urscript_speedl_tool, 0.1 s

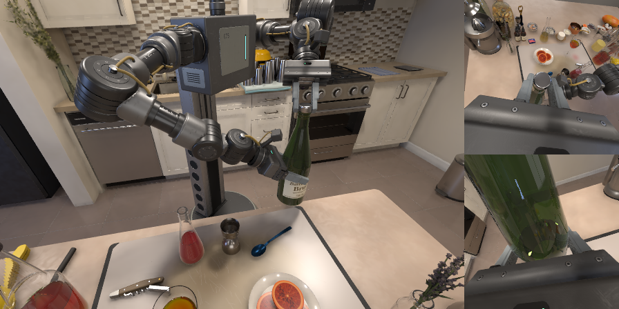R 179 386 497, 88 47 9, 10 0 -100, 81. L 172 192 500, -13 65 -75, -98 0 18, 31. Camera 535, -2 55 84, 100 3 0

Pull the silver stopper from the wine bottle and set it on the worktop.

speedl(in_tool([0.000, 0.000, 0.000, 0.00, 0.00, 0.00]), a=5) # right
rq_move(91) # right
speedl(in_tool([0.000, 0.000, 0.000, 0.00, 0.00, 0.00]), a=5) # left
rq_move(205) # left
